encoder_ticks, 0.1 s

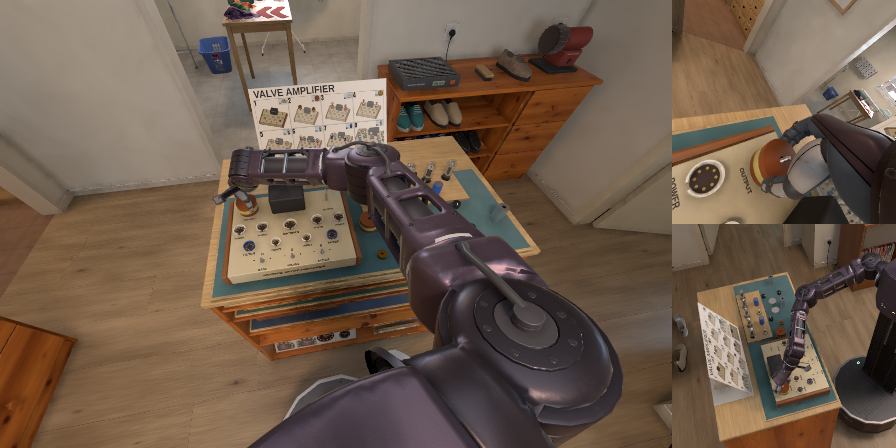R joints 73 27 -88 70 49 -54 50, 645 -107 95, -1 -3 -100, 100 9 -1, 48, tips 14 10 105, 19 71 105, 6 72 106, -8 36 47, -18 35 43. Torso joints 761. Base. Head -35 53. Camera 115 -45 614, 50 -34 -80, -57 -82 0
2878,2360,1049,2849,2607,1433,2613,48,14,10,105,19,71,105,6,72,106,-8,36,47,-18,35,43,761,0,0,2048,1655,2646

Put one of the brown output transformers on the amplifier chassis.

2877,2360,1045,2849,2604,1438,2618,33,16,52,90,18,48,102,5,48,99,-8,36,46,-18,35,43,761,0,0,2048,1655,2646
